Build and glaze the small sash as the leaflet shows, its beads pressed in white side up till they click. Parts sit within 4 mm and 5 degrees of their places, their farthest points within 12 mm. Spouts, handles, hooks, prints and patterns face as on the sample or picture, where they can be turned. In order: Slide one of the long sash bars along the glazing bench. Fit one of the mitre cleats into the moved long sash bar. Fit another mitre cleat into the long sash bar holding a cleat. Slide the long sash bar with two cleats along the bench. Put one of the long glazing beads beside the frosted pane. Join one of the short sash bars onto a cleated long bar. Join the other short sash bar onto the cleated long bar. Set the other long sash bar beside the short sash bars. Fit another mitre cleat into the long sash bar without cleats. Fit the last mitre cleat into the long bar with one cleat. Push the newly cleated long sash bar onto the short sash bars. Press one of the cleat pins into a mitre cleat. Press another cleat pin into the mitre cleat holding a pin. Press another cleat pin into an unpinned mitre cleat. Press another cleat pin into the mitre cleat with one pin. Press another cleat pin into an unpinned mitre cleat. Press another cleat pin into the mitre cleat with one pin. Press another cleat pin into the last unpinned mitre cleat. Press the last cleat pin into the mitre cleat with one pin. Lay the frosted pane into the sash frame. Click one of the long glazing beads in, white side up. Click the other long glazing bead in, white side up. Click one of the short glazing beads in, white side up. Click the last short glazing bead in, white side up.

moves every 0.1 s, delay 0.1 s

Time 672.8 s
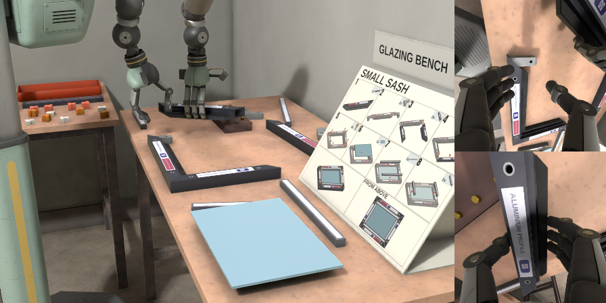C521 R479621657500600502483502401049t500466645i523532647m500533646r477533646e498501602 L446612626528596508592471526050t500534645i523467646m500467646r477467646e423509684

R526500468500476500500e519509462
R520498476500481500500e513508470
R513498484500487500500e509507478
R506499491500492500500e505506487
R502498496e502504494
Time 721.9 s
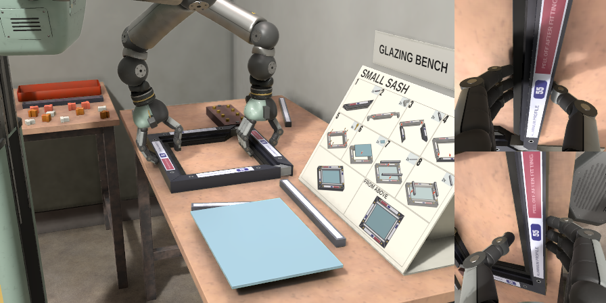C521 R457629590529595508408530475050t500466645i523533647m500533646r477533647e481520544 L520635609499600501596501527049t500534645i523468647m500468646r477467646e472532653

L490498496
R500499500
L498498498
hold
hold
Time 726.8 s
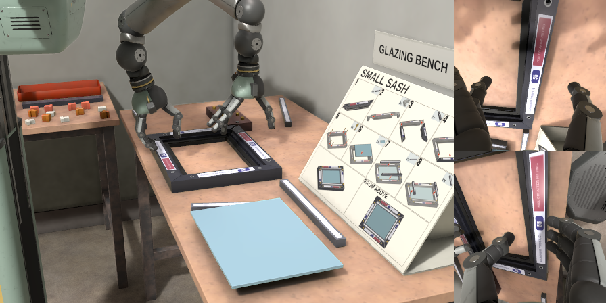C521 R457619589529595508408530475050t500465645i523533647m500533646r477533647e482513543 L511619610499600500595501533121t500570645i523397629m500432647r477397629e471518662

L486499551500487499500t500491499m500510499
L485499552500487500500t500492499m500510499
L485499551500486500500t500494500m500510500
L486499551500486500500t500494500m500510500
L486499551500487500500t500493500m500511498e473496530
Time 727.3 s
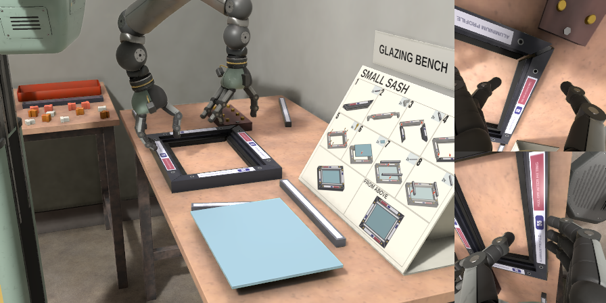C521 R457619590529595508408530475050t500465645i523533647m500533646r477533647e482513543 L504619638500600500583500555093t500558645i523397629m500448647r477397629e458518683

L486499551500486500500t500492500m500512494e473495527
L486499551500486500500t500491500m500512490
L486499551500486500500t500491499m500511487
L487503545500488500500t500491496m500510490
L489510537500490500500t500491493m500509494
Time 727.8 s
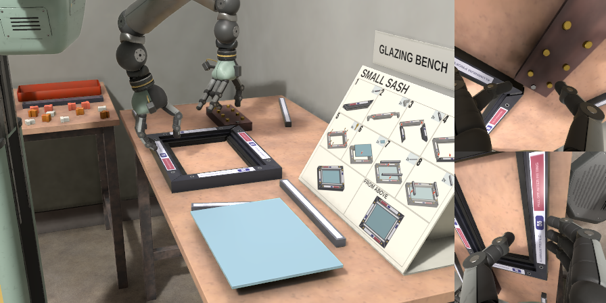C521 R457619589529595508408530475050t500465645i523533647m500533646r477533647e482513543 L497620666500600500567500575063t500548645i523397629m500467634r477397629e441516699

L493514525501493500500t500491490m500510498
L497514511t500491487m500510499
L499510502t500491490m500505500
L499504499500500499500t500492494m500505500
Lt500493498
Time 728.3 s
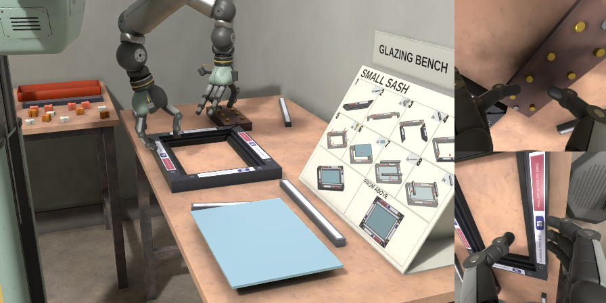C521 R457619589529595508408530475050t500466645i523533647m500533646r477533647e482513543 L495626676500600500560500580035t500532630i523397629m500479631r477397629e436519702

Lt500494500
Lt500494501
Lt500494501
Lt500495500
L500498498t500495500
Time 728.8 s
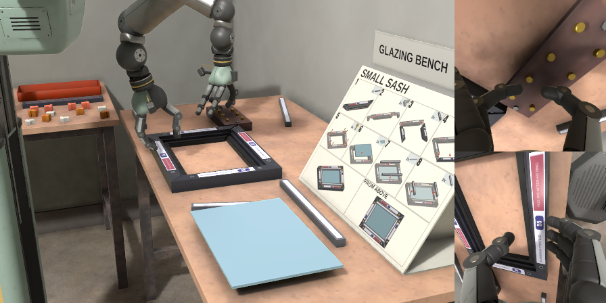C521 R457619589529595508408530475050t500465645i523533647m500533646r477533647e482513543 L495626676500600500560500580024t500524630i523397629m500482631r477397629e435519703

Lt500499499m500503499r500501501
Lm500500499r500501500
Lt500499500m500499500
Lr500499499
L499500499r500498498
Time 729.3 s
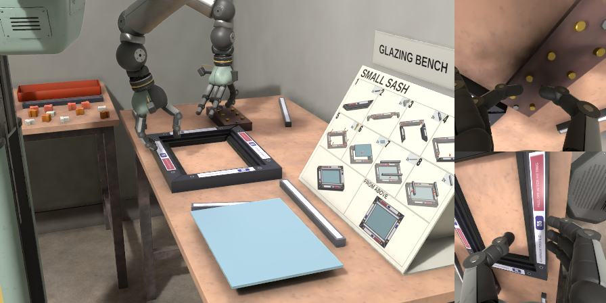C521 R457619589529595508408530475050t500466645i523533647m500533646r477533647e482513543 L495626676500600500560500580021t500521629i523397629m500482630r477401632e435519702

L497504499
L496509498501499501500r500496496
L496511499r500496496
L498511499t500498500m500502500r500496497
L499507500t500495500m500505500
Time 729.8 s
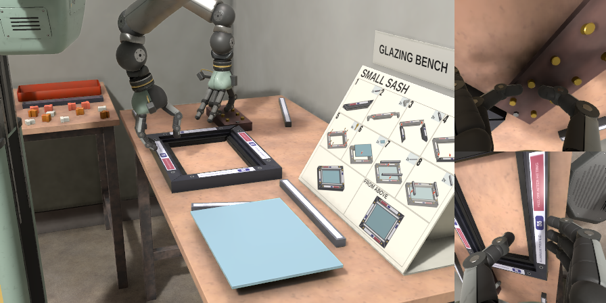C521 R457619589529595508408530475050t500466645i523533647m500533646r477533647e482513543 L494630676499600501559500580021t500520629i523397629m500482630r477401632e436520702

L499502499
Lt500496500m500505500
Lt500496500m500505500
L499499499m500505500
Lt500496499m500505500
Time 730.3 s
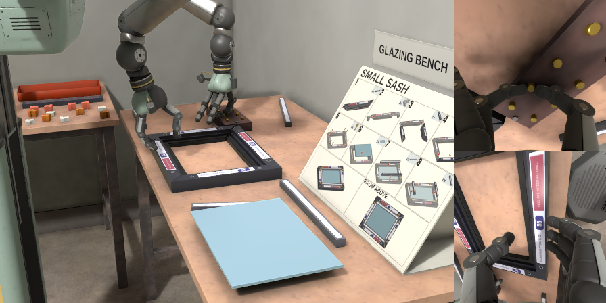C521 R457619589529595508408530475050t500465645i523533647m500533646r477533647e482513543 L494632676499600501559500580009t500515630i523397629m500489631r477397629e437521701

Lt500500499m500502499
Lt500498498i500502502m500505497r500503503
L499498499i500504503r500505504
L499495499t500496498i500504503m500505497r500505504
L499490499i500503503m500505498r500504503
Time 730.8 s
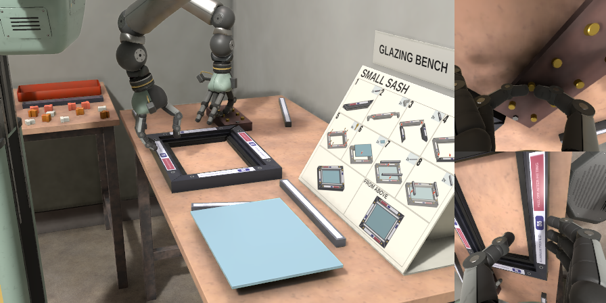C521 R457619589529595508408530475050t500466645i523533647m500533646r477533647e482513543 L494631676499600501559500580006t500514629i523401632m500490630r477401632e436521701

L499486499i500506505m500506497r500505504
L499484499t500495498i500506505m500507497r500506505
L499484499t500495497m500508496r500506505e500491501
L499486499t500494496i500502501m500509495r500503502
L500490497t500493496m500510494r500500499
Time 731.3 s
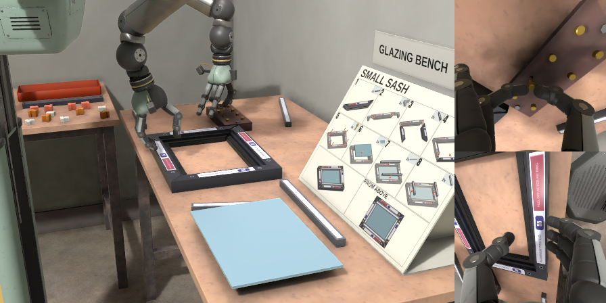C521 R457619589529595508408530475050t500465645i523533647m500533646r477533647e482513543 L494624676500600501560499580006t500514629i523407637m500491631r477408638e435518703

L502495488i500502501m500511494r500499500
L507497477t500492496i500506504r500498499
L511498463500501500500t500492495i500507504m500512493r500499499
L515498452i500507504r500502501
L516498447
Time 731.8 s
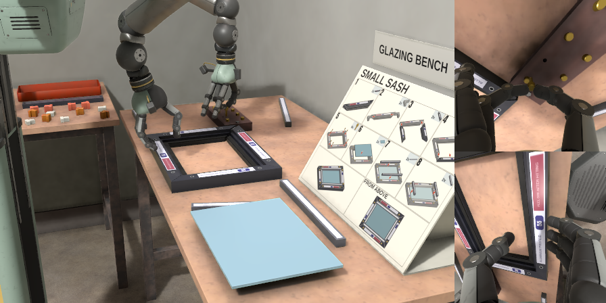C521 R457619589529595508408530475050t500466645i523533647m500533646r477533647e482513543 L498623663500600500560500580005t500514629i523414641m500491631r477410639e440518699

L515497449i500505503r500504503e531503473
L512497455i500505502r500505503e526501475
L510498464r500503502e522502477
L507498475499500499500i500503501r500500499
L504498484i500502501r500500499
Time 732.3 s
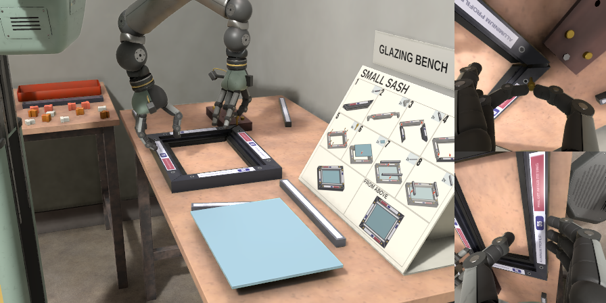C521 R457619589529595508408530475050t500466645i523533647m500533646r477533647e482513543 L505622640500600500560500580005t500514629i523421644m500491631r477415642e456520686

L502498492r500501501
Lr500505503
Lr500504502
Lm500513492r500499499
Lr500500499
Lr500502501
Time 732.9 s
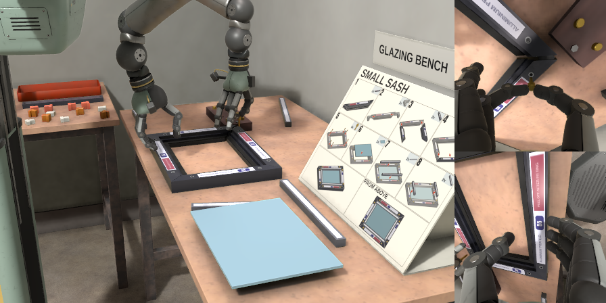C521 R457619589529595508408530475050t500465645i523533647m500533646r477533647e482513543 L506622637500600500560500580005t500514629i523422645m500491631r477417643e458520684

L498499500
Lr500504502
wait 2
L499501499
L499503499
L499504499
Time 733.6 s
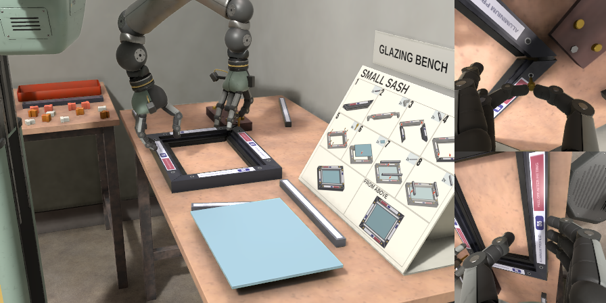C521 R457619589529595508408530475050t500466645i523533647m500533646r477533647e482513543 L506622637500600500560500580005t500514629i523422645m500491631r477422645e457520684

L499504500501500500500
L499505500
L500505499
L501504498
L500503498
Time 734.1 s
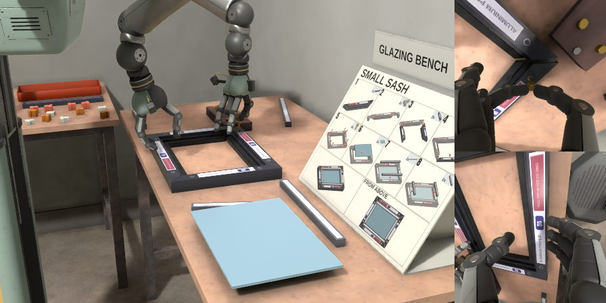C521 R457619589529595508408530475050t500465645i523533647m500533646r477533647e482513543 L506625637500600500560500580005t500514629i523422645m500491631r477422645e458522683

L499502499
L499502499
L499502499
L499499499
hold
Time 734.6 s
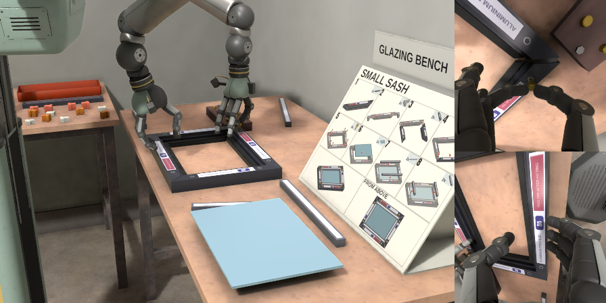C521 R457619589529595508408530475050t500465645i523533647m500533646r477533647e482513543 L506627637500600500560500580005t500514629i523422645m500491631r477422645e458523682

hold
hold
hold
hold
L499498499m500511493
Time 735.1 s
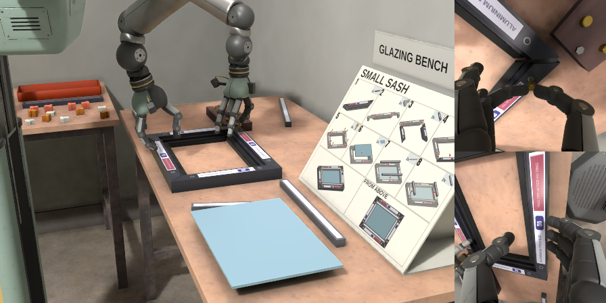C521 R457619589529595508408530475050t500466645i523533647m500533646r477533647e482513543 L506627637500600500560500580005t500514629i523422645m500491631r477422645e458523682

Lt500497498m500505497
Lt500501500m500501500
Lm500499500
Lt500501500
L499498499t500502500i500498499m500498500r500498499
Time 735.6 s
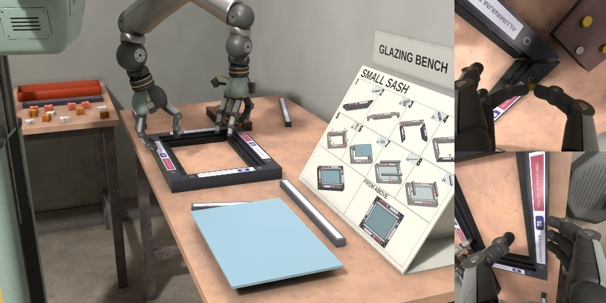C521 R457619589529595508408530475050t500465645i523533647m500533646r477533647e482513543 L506626637500600500560500580006t500514629i523422645m500491631r477422645e458523682

L499496499500500501500t500504500i500487493m500494500r500487493
L499494500t500497500i500475484m500502500r500476484
L499495500t500494500m500505500
L499497499m500505500
Lt500494500m500505500
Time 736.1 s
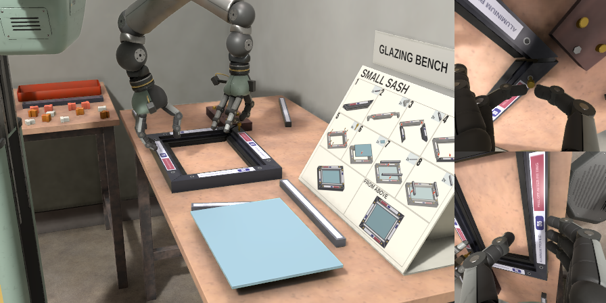C521 R457619589529595508408530475050t500466645i523533647m500533646r477533647e482513543 L506625637499600500560500580006t500514629i523401633m500490631r477402633e458522682

L499499499m500504500
Lt500496500
L499500499t500499498m500503498
L499501499t500497498i500504503m500506497r500506505
L499502499t500498498i500505504m500505497
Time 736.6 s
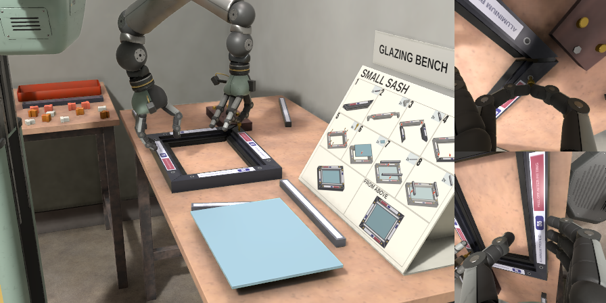C521 R457619589529595508408530475050t500465645i523533647m500533646r477533647e482513543 L506625637499600500560500580000t500509629i523398629m500494631r477398629e458522682

L498506499i500505504m500504498r500506505
L497511500i500506505r500506505
L497520500t500496498i500506504m500507497
L496529501t500491495m500515491r500504503
L495532501t500487494i500504503m500522487r500503502
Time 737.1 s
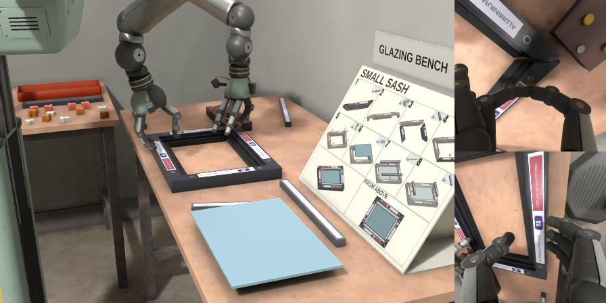C521 R456619589529595508408530475050t500465645i523533647m500533646r477533647e482513543 L507627637501600500560500580000t500508624i523407637m500495626r477407637e458523682

L494533503i500507504m500522490r500504503
L496533505t500488498m500522492r500505503
L502501502500500500500t500488500i500507504m500522494
Li500507504
Lt500487495i500507503m500522489r500504502
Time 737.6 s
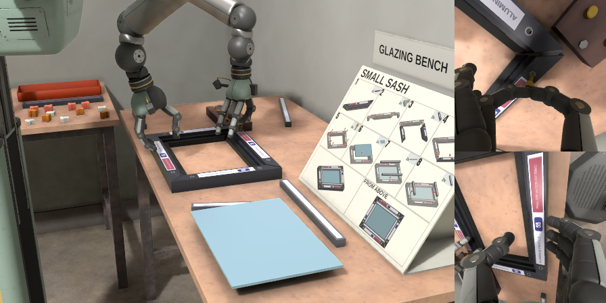C521 R457620589529595508408530475050t500466645i523533647m500533646r477533647e482514542 L509627636501600500560499580000t500507626i523415642m500496628r477413641e459524680

Lt500487492i500505503m500522485r500505503
Lm500520485
R497499498 Lt500488491m500520484r500503502
L497498499t500490492i500501500m500517486
L495496502500500501500t500498496i500492495m500506493r500493496
